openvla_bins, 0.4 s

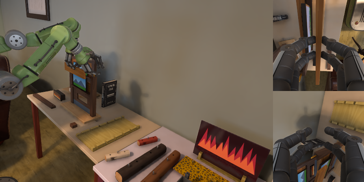R -209 -118 958, 49 53 69, -38 84 -38, 24, tips 18 -20 146, 18 20 147, -18 20 147, -18 -20 147. L -406 -157 1145, -9 93 36, -68 21 -70, 5, tips 19 10 146, 18 -11 146, -18 -11 146, -18 11 146. Base. Camera 627, 11 -93 -35

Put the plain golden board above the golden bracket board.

128 128 128 128 128 128 49 128 128 128 128 128 128 128 128 128 128 128 128 153 107 146 128 128 128 0 128 128 128 128 128 128 128 128 128 128 128 128 128 128 128
